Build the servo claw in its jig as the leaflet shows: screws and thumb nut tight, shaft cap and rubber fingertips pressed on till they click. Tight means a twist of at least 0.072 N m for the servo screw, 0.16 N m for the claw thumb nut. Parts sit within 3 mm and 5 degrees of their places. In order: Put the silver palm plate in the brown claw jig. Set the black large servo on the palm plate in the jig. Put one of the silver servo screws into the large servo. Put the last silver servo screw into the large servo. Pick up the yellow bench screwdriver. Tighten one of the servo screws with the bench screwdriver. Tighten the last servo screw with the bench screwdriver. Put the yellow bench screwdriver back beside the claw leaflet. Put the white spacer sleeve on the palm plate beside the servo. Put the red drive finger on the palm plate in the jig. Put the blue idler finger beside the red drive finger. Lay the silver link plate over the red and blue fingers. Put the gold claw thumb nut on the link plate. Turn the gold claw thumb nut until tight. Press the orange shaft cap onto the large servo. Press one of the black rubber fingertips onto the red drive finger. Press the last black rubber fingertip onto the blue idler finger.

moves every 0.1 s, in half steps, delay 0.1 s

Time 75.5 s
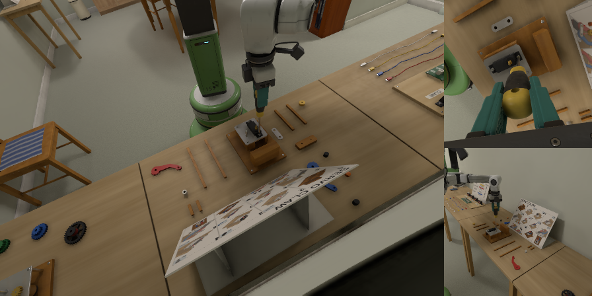C554 R514608366501600501494501400031e553552438

R496502498499618503500
R497502499499620503500
R497504499499612503500e498508501
R497502499501570502500
R498502501501526502500
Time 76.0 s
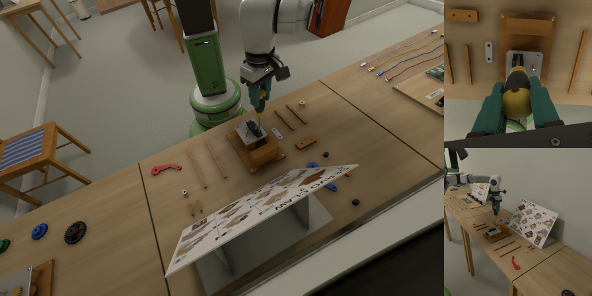C554 R514608365500600500416500446031e553553438

hold
hold
R500498500501450502500
R503494501501400502500
R504492502501378502500e497512499
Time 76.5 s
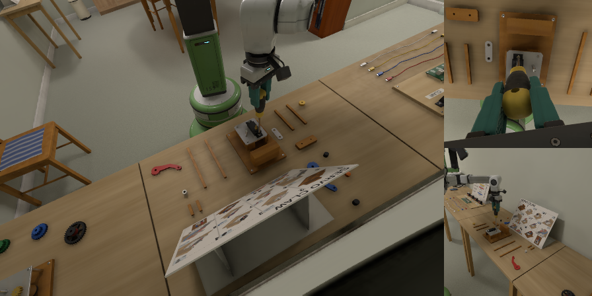C554 R514608365500600500438500421031e552555438

R502494503500378500500
R501498504500378500500
R501500504500378500500
R501500504502376499500e497518502
R498498504502376499500
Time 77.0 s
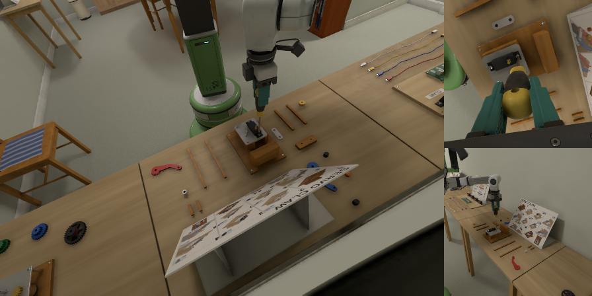C554 R515607366500600500544500410031e552560439

R495498503500378500500
R495500503500378500500e495526503
R495500503500378500500
R497498502502378499500
R496498501500378500500e491524494
